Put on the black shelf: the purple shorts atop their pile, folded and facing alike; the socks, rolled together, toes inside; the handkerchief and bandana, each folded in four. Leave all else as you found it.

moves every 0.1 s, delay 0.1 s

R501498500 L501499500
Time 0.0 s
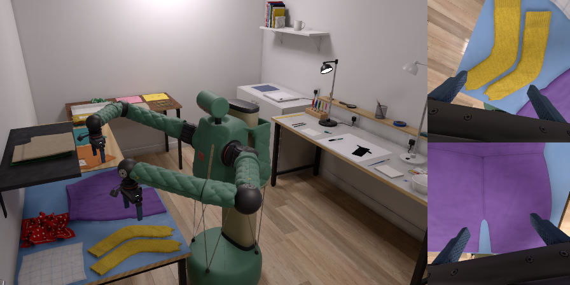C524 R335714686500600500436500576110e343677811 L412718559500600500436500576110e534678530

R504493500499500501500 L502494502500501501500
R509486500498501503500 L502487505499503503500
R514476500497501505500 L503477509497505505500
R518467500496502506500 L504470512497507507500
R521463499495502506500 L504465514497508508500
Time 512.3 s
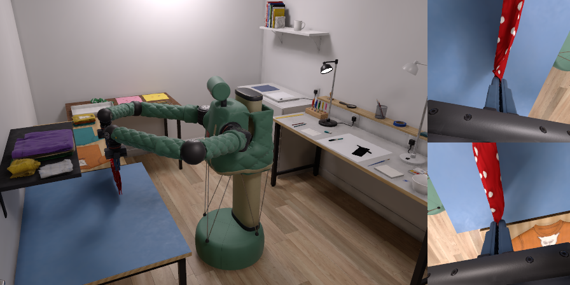C524 R335720734500600500409500459003e355691856 L367720665500600500591500542002e479663605

hold
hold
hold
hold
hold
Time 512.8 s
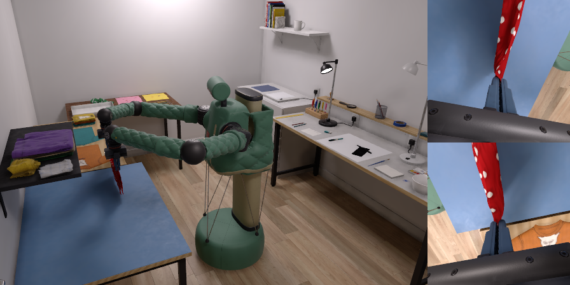C524 R335720734500600500409500459003e355691856 L367720665500600500591500542002e479663605

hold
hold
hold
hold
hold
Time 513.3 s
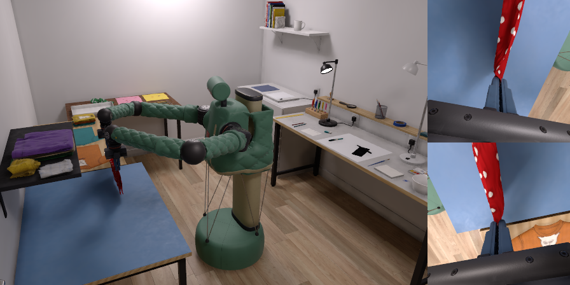C524 R335720734500600500409500459003e355691856 L367720665500600500591500542002e479663605

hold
R500498500 L500499500
R495498498499500501500 L495499498499500502500
R489499495498500503500 L489499495499500503500
R481499492498500505500 L481499491498500505500
R475499490498500507500 L476499489497500506500e486503507
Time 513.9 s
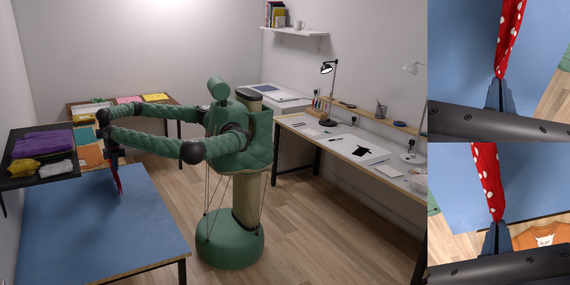C524 R331720733497600498409497459003e354691856 L363720663497600499591503542002e478663605

R472499488497500508500 L473499488496500507500e485502508
R473500488496500508500 L473499488496500508500e486504507
R473500489496500508500 L473500487496500509500e486506506
R473500489496500509500 L473501488496500509500e486507506
R473501488496500509500 L473502488496500508500e485507507
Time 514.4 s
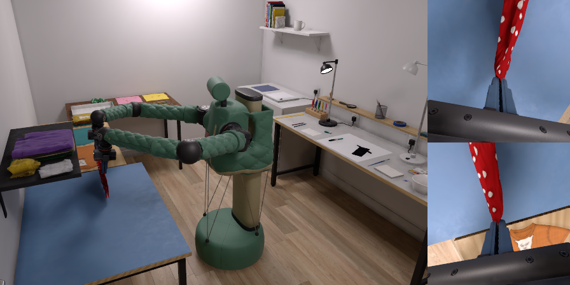C524 R316721726484598493410482459003e354691852 L348721656483598493589518541002e474663607

R474505488497500508500 L474504488496500508500e484509507
R475509489497500508500 L476509489496499508500e485511506
R480513491497500507500 L481514491497499507500e487512505
R492518497497500506500 L491517496497500506500
R504520502497500506500 L503519502498500506500
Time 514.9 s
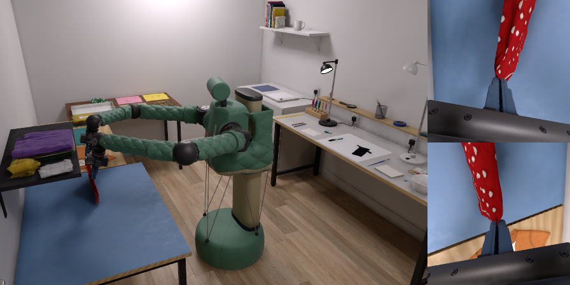C524 R303727720471595487414468461003e353693848 L335727650471595487586532540002e469666609

R512519506498500505500 L512520506498500505500
R517519507499500503500 L517520507498500503500
R518519508499500502500e502510511 L518519508499500502500
R519519509499500502500e502510510 L519518509499500502500
R519517509499500502500 L520517509499500502500
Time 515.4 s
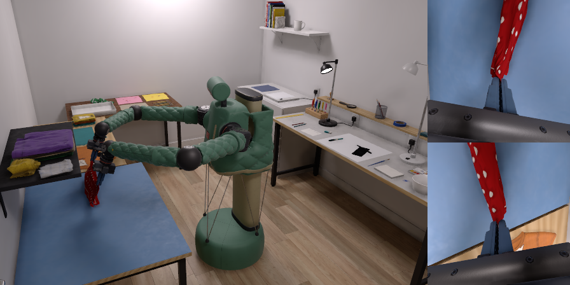C524 R310738723464592484416461462003e354699855 L342738653464592484583539539002e474671605

R521517509499500502500 L521517510499500502500e504508496
R521516509499500502500 L521516509499500502500e504508496
R521515510499500503500 L521515509499500503500e506509495
R521515510499500503500 L521515509499500504500
R520515509498500504500 L520515509498500504500
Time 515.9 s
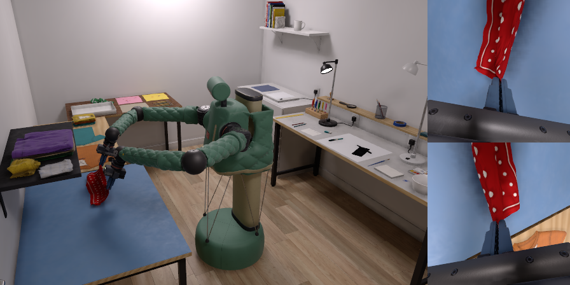C524 R321747728460590482418456463003e356704863 L353747658460590482581544538002e480674602

R520515509497500505500 L520515509497500505500
R521516509497500506500 L520515510497500506500
R520514510497500507500 L521514509497500506500
R521513509497500507500 L521514509497500506500e505511496
R522513510497500507500 L522512510497500507500e506509496
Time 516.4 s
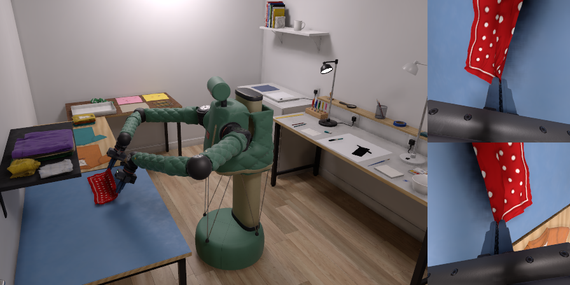C524 R332756733451584477424446465003e359710871 L364756663451584478576554536002e485679598

R522511510497500507500 L522511510497500507500
R522509510497500508500 L523510510496500508500
R522507510497500508500e504508509 L522507510496500508500
R518505508497500507500 L518505508497500507500
R513502506498500505500 L513502506497500505500
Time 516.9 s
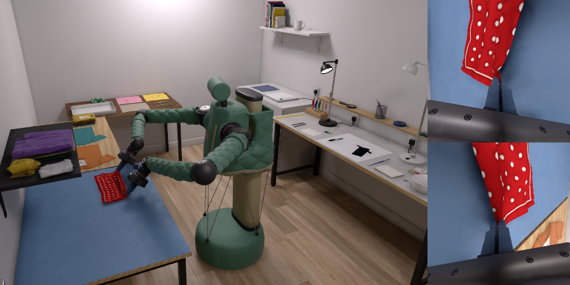C524 R343762738439575472432433469003e361715878 L375762669439575473568567531002e491685595

R507501503499500502500 L507501504
L503500502500500501500
R501499501 L501499500
hold
hold
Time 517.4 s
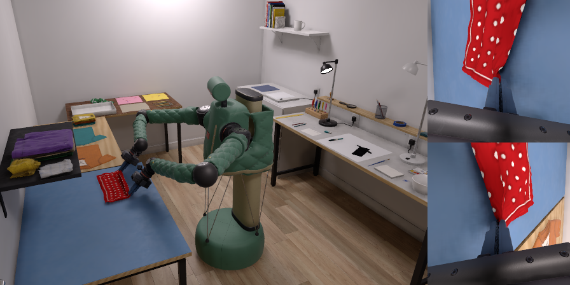C524 R346762740437572471434431470003e362716880 L378762670437572472565569530002e492687594

hold
R497493499500500499500 L497493499500500499500
R493487497501500498500 L493487497501500497500
R489481495502500496500 L489480495502500496500e494485504
R486477494503500495500 L486477493502500495500
R484473492503500494500 L484474493502500494500
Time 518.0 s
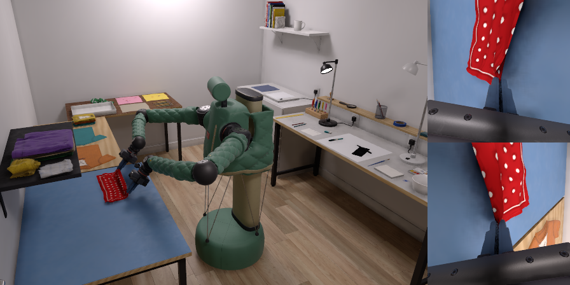C524 R343758738440575472432434469003e362713879 L375758668439575473568566531002e492683595

R484475492502500494500 L484475492503499494500
R483474493502501494500 L483474492503499494500
R483475493503501494500 L483475492502500494500
R483474492503500495500 L483474493502501495500e489486507
R483474492502500496500 L484474492502500496500
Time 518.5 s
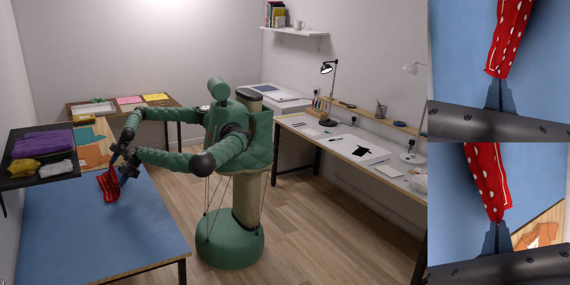C524 R333745734449583477425444466003e359706873 L365745664448582476575557535002e489675598

R483473493502500496500 L484473492502500496500
R484475493502500496500e495487485 L484475493502500496500
R483474493502500496500 L483474492502500496500
R483474493502500496500 L483474492502500496500
R482476492502500496500 L481476491502500495500
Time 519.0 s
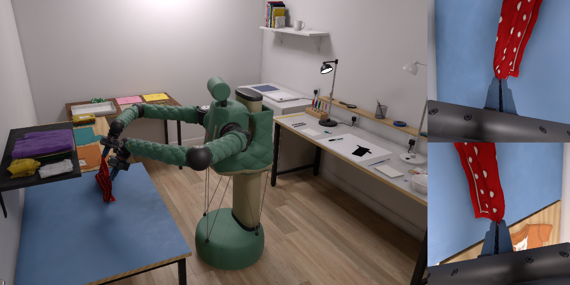C524 R324732730456587480420451464003e356698866 L356732660455587480579549537002e485668601

R480479491502500496500 L480479491502500495500e479493512
R477483490502500495500 L477483490502500495500e479494512
R475486489502500495500 L476487489502500496500
R474490489502500496500 L474490488501499496500
R475493489502500496500 L475493488501499496500
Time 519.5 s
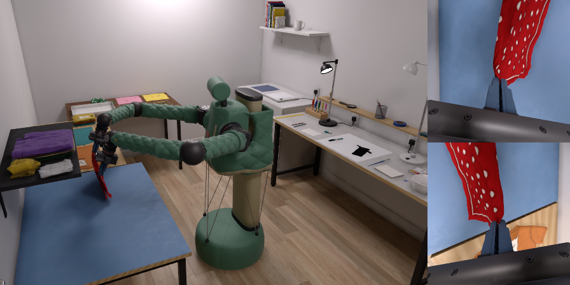C524 R311722724464592484416461462003e354693856 L344722654463592484583540538002e477664605

R479495491 L479495491501500497500
R486497494501500498500 L486497494501500498500
R493497497 L494497497
hold
hold
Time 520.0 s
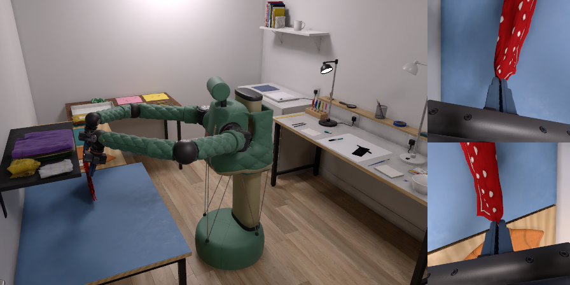C524 R301721719470594486414466461003e353691847 L334721649469594486585534540002e469665610

hold
hold
hold
hold
hold
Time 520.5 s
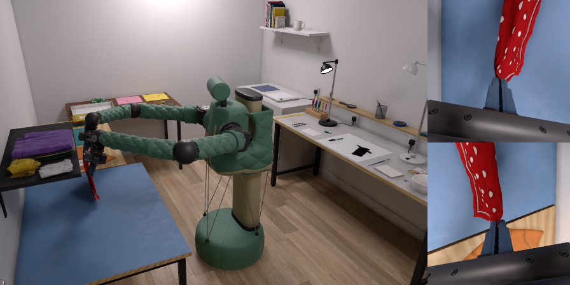C524 R301721719469594486414466461003e353692847 L334721649468594486585535540002e469665610

hold
hold
hold
R501499501
hold
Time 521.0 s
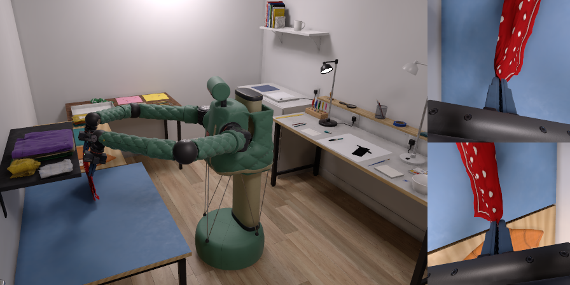C524 R301721719469594486415466461003e353692847 L334721649468594486585535540002e469665610

hold
hold
hold
hold
hold
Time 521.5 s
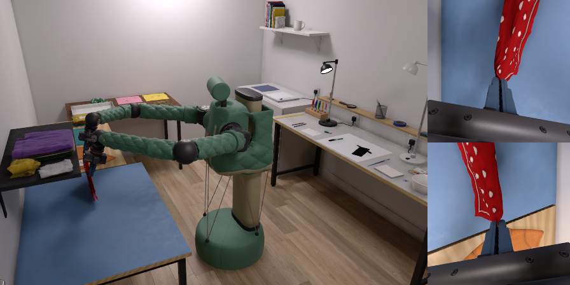C524 R301721720469594486415466461003e353692847 L334721649468594486585535540002e469665610

hold
hold
hold
hold
R501502500 L501503500e492503504
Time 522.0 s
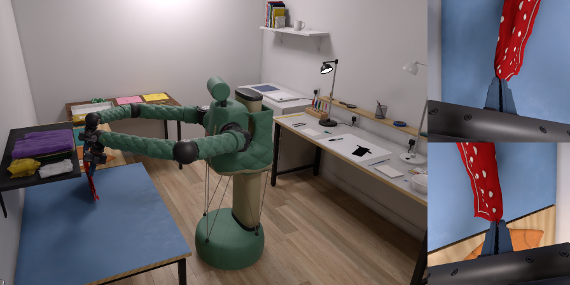C524 R301721720469594486414466461003e353692847 L334721649468594486585535540002e469665610

R501507501 L501507500
R503512501 L502512501
R505515502e500509500 L505515503
R509513504 L510513505
R514508507 L515509507
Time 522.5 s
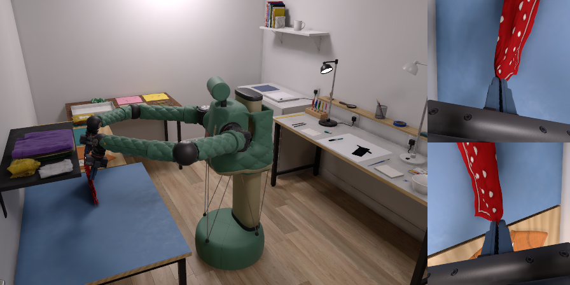C524 R303727720469594486414466461003e353694848 L335727650468594486585535540002e469666609

R518505508 L517506507
R518505508499500501500 L517505507
R517506508 L517505508499500501500e503504497
R517505508500500501500 L517505508e504503497
R517504507500500502500 L517505507499500501500e504504497
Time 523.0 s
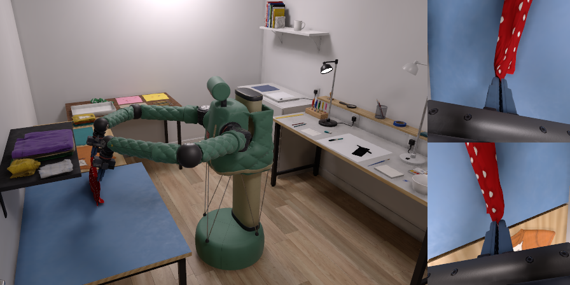C524 R311731724468594485415465461003e354696855 L343731654467593485584536539002e474667606

R517505507499500502500 L517506507e503506497
R516506507499500501500 L516505508500500502500e504507496
R516508508499500501500 L516507508499500502500e504506496
R515509507499500502500 L516509507499500502500e503506497
R515510507499500502500 L515510507
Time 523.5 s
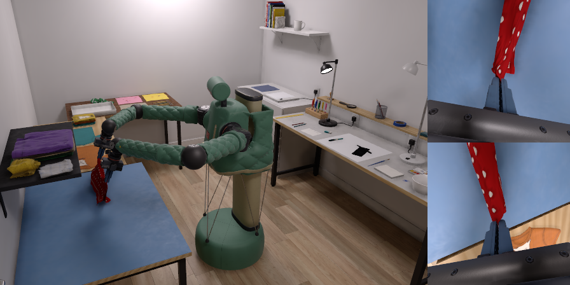C524 R320735728465592484416461462003e355698861 L352735658464592484583539539002e479668603

R515511506500500502500 L514511506499500501500
R513511506 L513511505499500502500
R510509505499500501500 L511509505
R507505504499500501500 L508506504
R505502502
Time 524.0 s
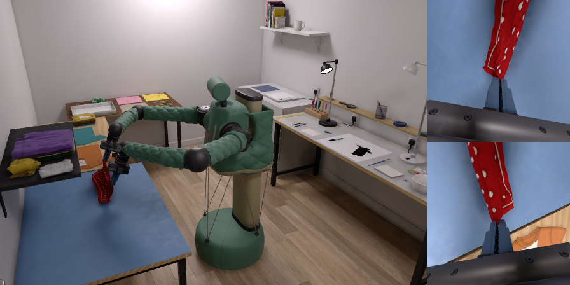C524 R326741731462591482417458462003e356702866 L358741661462591483582542539002e483671601

L502500501
R501499500
hold
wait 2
R504502502500500501500 L503502502499500502500
R507506503499500502500 L507506503
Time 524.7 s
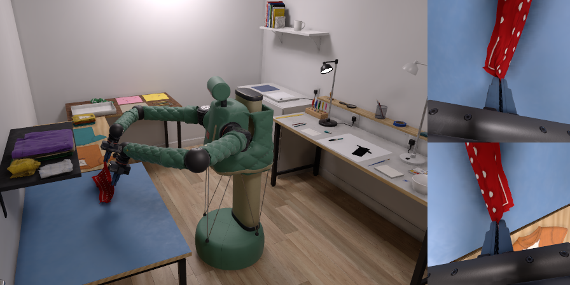C524 R327742731462591483417458462003e357702866 L359742661462591483582542539002e483671600

R510511505498500503500e502508506 L511511505498500503500
R512514506498500504500e502507505 L512513505498500504500
R514515507498500505500 L514515506498500505500e501510498
R515515506498500505500 L515516506498500505500
R514514506498500505500 L515514507498500505500
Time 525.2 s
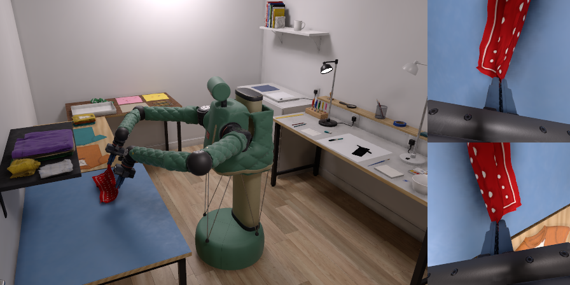C524 R332749733456588480420452464003e358705871 L364749663456588480579548537002e486674599

R514515507498500505500 L515515507498500505500
R514514507497500506500 L514514506497500506500
R514513506497500507500 L513513506497500506500
R514512506497500507500 L513512507497500507500
R514510506497500507500 L514511507496500507500
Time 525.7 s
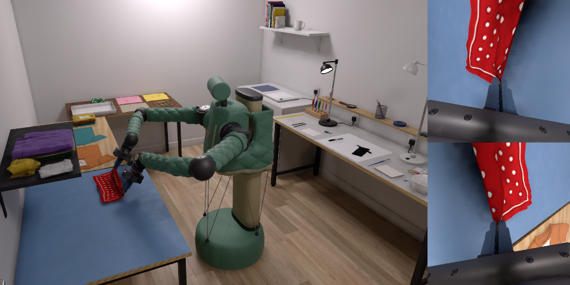C524 R339757737447581476426442466003e360711876 L371757667447582476574558535002e489680596

R516509508497500507500 L517509507496500507500e503511497
R518507508497500507500 L518506508497500507500e504509497
R516503507498500505500 L515503507498500505500
R512501505499500503500 L511501505498500503500
L506501503
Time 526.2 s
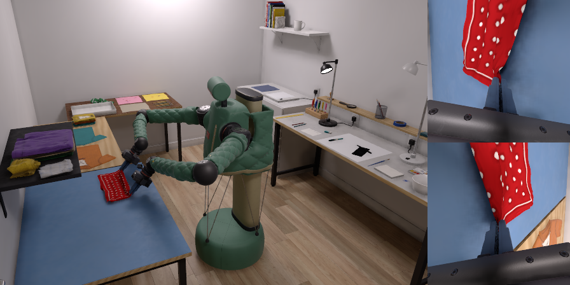C524 R347762740438573472434432469003e362716880 L379762671438573472566568531002e492685595

R502500501 L503500501
hold
hold
hold
R500498501500500500505 L501498500500500500506
R500497501500500500515 L501497500501500500516
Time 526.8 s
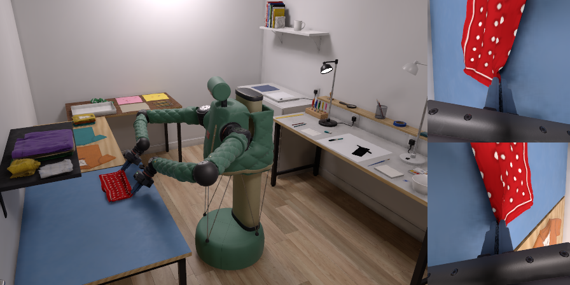C524 R349762741437572471434431470003e363716881 L381762671437572471566569530002e493686594

R501495501500500499500 L501496501501500499500
R502495500501500498506 L501495501501500498506
R501496500 L501495501
R501496500500500499500 L501496500500500499500
hold
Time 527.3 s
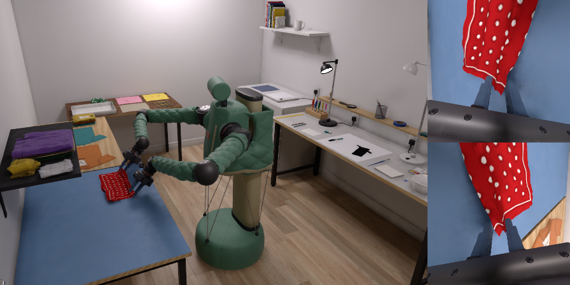C524 R349761741439574472433433469024e362715880 L381761671439574472567567531024e493685594

R502498501500500499500
R504499502501500498500 L503498502501500498500
R506499503502500496500 L507499503502500496500
R510499504503500494500 L510499505503500494500
R512499505504500492500 L512499505504500492500
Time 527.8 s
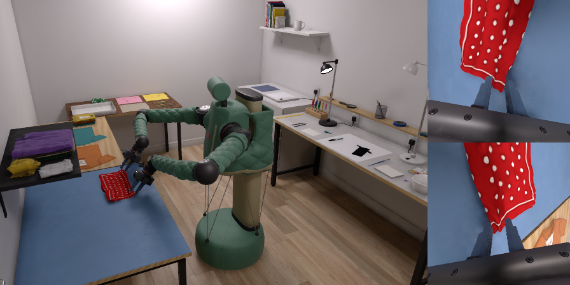C524 R351760742442577473430437468024e362715881 L383761672442577474570564533024e493684594

R513499506504500491500 L513499506504500491500
R512499506504500491500e498495497 L512499505504500491500e496493502
R511499505504500491500 L511499505504500490500
R510499504504500491500 L510499505504500490500
R509499504504500491500 L509499504504500491500
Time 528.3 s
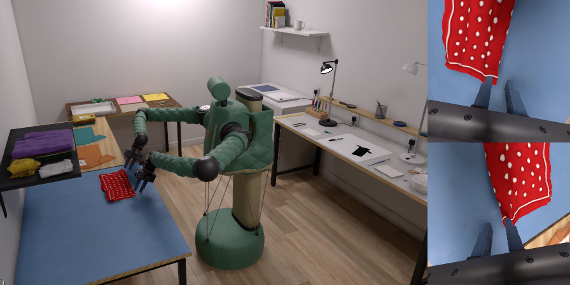C524 R357761745456587480421452464024e362712880 L389761675456588480579548537024e494680595

R506496503504500491500 L506497503504500491500
R503492501504500491500 L503492502504500491500
R501487500504500490500 L500487501504500491500
R498482499504500491500 L498482499504500491500
R496479498504500491500 L497479498504500491500
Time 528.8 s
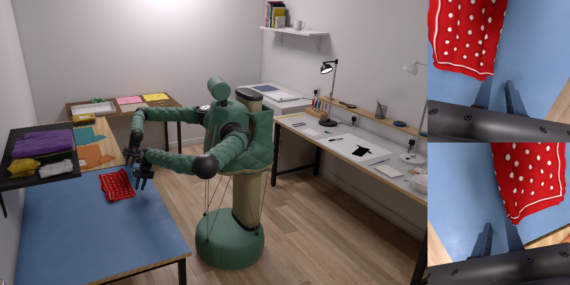C524 R358757745472595487413469460024e361710878 L390757676472595487586531540024e493677595

R496481498503500493500 L496481497503500493500e494490504
R496484498503501495503 L495484498502501495503
R499489497502503497500 L495488498501503497500
R501492496500507497508e497497489 L493492497501506497508
R503492494500510497500e496497487 L490492497501510497500
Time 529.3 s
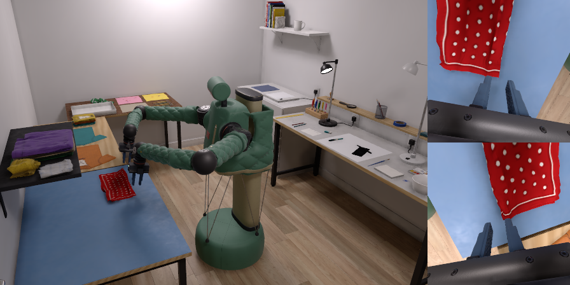C524 R356749744482598492410480462032e359705874 L387749674481598492590520538033e491672597

R503490492500513497506 L486490496500513497505
R503490491500515496500 L485490496500514496500
R503488490500515496505 L483488497500514496506
R504489490500515496500 L484489498500514496500
R504490490500515495506 L485490499500514496505
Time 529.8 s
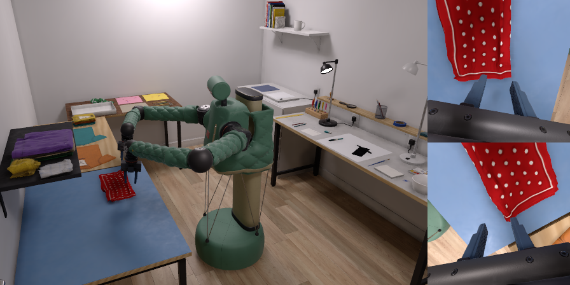C524 R358745739487599496402487486043e357703867 L379745672487599497598513515043e487670599

R504490489500515495500 L485491500500514496500
R503491489501515496505 L485492500500514496506
R504493489500515496500 L485492501500514496500
R504494489500514496506e496500484 L485493502500514496505
R504496489500514496500e497500484 L486495502500514496500e479502512
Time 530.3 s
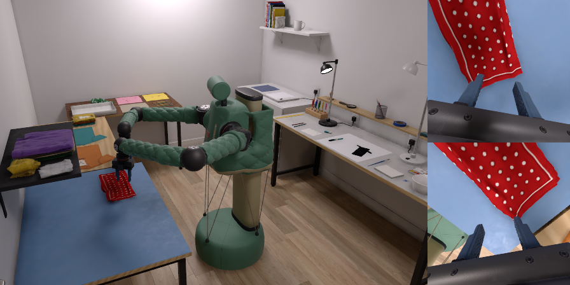C524 R359741733496600499401496515060e355703858 L370741672495600500599505489060e479670602

R505496488500515496500 L487496502500514496500e480500511
R504496488500515497500 L486495503500515498500e480501510
R504500488500515499503 L487501505500515499503e482506509
R504499487500515500500 L485499506500515500500
R504499487500514500500 L485498507500515501500
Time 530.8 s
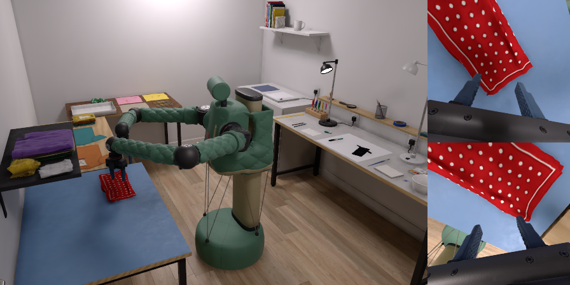C524 R361740726500600500409500541063e354702851 L362740673500600500593500462062e471670607

R503499487500514500500 L485498508500515501500
R504498487500515500500 L485499511500515500503
R504498486500515500500 L484499512500516500500
R504499486499515500504 L484498513500515501500
R504499486499515501500 L483498514500515501500e477504516
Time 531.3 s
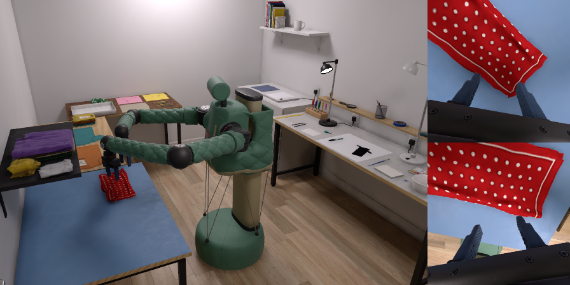C524 R363740718501600500424500565063e353703843 L353740678500600501578500437065e462672612

R504498486500515501505 L483498516499516500500
R505498485500514500500 L483498517499516500500
R505499485500514500500 L484499518500515501504
R504499485500515500500 L484499518500515501500
R505498484500515500500 L485498519500515500500e478505519
